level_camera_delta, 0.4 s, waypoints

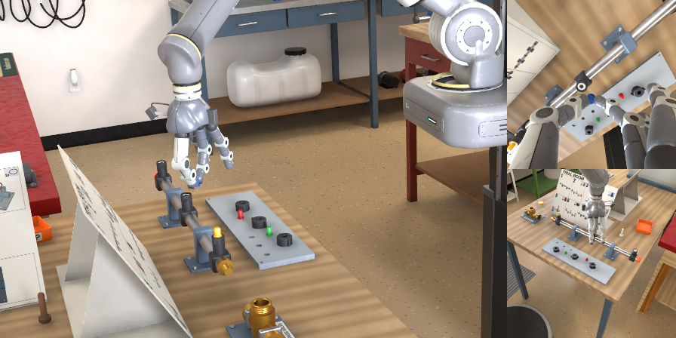R -167 588 1729, 0 100 0, 44 0 90, 7, tips 0 -17 176, 30 102 173, 0 14 178, -30 100 174. Base. Camera 735, -2 32 95, 100 7 0

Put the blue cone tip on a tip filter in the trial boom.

R479490487500500500493t500505498i500500500m500491497r500500500 B500500500
